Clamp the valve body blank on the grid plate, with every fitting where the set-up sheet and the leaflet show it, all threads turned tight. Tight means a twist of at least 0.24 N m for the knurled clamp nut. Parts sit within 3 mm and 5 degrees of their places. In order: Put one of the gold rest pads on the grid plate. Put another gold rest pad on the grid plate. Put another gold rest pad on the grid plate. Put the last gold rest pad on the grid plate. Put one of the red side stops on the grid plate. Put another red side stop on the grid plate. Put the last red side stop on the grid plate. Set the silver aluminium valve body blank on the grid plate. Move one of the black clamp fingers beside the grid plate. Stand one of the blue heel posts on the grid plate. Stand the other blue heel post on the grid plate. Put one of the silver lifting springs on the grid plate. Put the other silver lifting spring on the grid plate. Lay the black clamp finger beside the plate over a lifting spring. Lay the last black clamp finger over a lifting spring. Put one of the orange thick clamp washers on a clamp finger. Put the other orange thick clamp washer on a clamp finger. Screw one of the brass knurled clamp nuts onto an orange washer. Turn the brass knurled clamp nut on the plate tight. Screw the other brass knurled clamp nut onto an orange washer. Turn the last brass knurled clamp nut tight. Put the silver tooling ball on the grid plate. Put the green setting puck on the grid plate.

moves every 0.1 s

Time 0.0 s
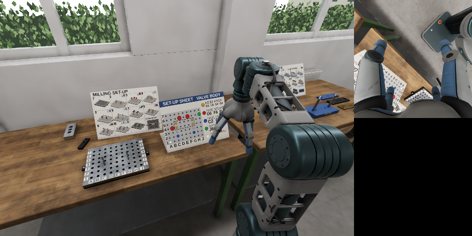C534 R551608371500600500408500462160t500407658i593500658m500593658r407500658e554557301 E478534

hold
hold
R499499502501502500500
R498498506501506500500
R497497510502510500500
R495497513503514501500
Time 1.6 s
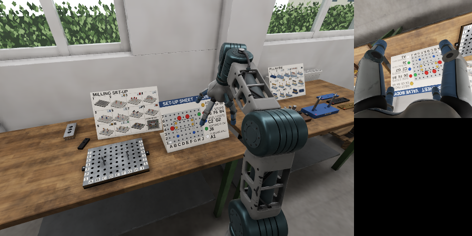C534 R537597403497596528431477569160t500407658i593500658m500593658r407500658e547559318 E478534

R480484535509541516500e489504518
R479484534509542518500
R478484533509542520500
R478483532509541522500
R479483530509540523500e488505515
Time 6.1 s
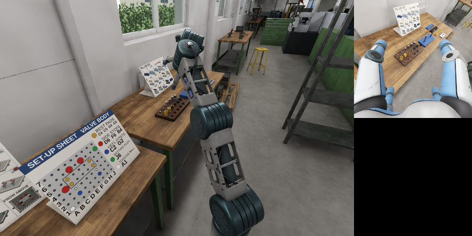C534 R502569448491562578590539479160t500407658i593500658m500593658r407500658e521571344 E478534

B505499474
R498501500 B503500484
R498500499 B502500495
B504500506
B509500518
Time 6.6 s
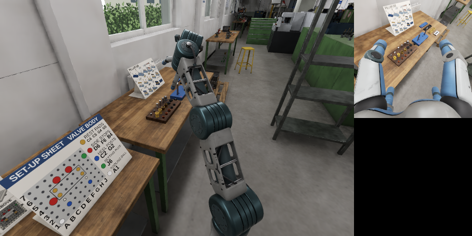C534 R501569448491562578590539479160t500407658i593500658m500593658r407500658e520571345 E478534

B516500530
R498501501 B523501541
B528501551
R497500500 B533502559
B537502565
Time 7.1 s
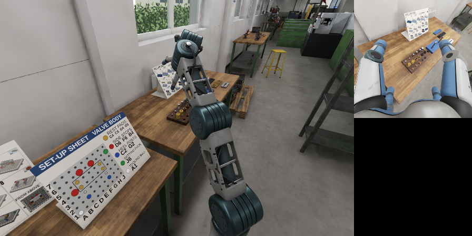C534 R501569448491562578590539479160t500407658i593500658m500593658r407500658e520571345 E478534

B540502570
B542503575
R499500500 B544503579
B544503577
B544503575
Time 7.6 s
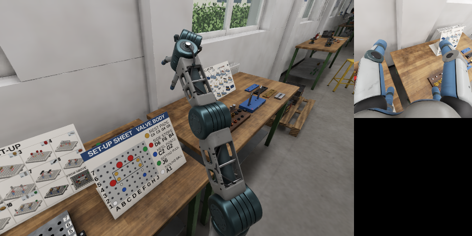C534 R501569448491562578590539479160t500407658i593500658m500593658r407500658e520571344 E478534

B542503573
B539503569
B536503562
B532502553
B526502543
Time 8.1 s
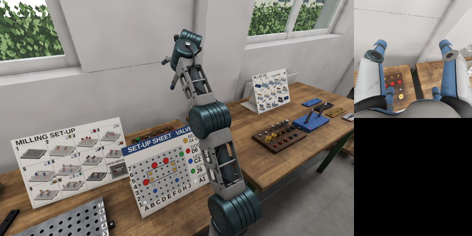C534 R501569448491562578590539479160t500407658i593500658m500593658r407500658e520571344 E478534

R502499499 B520501534
R502499498 B514501523
B508501512
R503499500
hold
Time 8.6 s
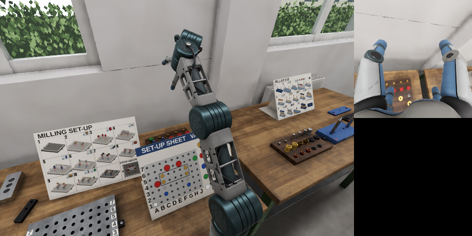C534 R502569448491562578590539479160t500407658i593500658m500593658r407500658e520571344 E478534

hold
hold
hold
hold
B500500500 E501500
E516503
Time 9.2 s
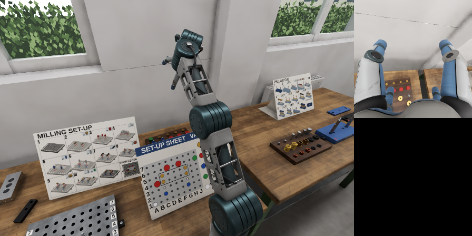C534 R502569448491562578590539479160t500407658i593500658m500593658r407500658e520571344 E478534

E543508
E577514
E606520
E621523
E621523
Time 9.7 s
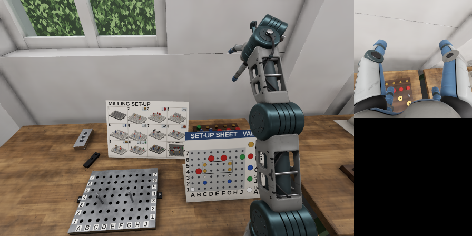C539 R592567427523562575573539445160t500407658i593500658m500593658r407500658e566569325 E502539

E604519
E572513
hold
hold
hold
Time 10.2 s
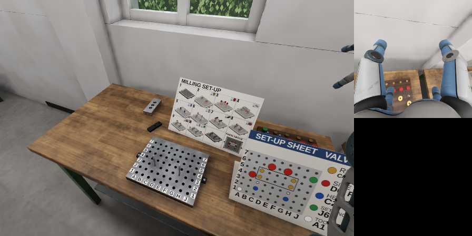C543 R660566377550562561547539421160t500407658i593500658m500593658r407500658e598568292 E524543

hold
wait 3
R500501501
R500508503499501503500
R500520507497503507500e501501506
R499535511495505511500e500499508
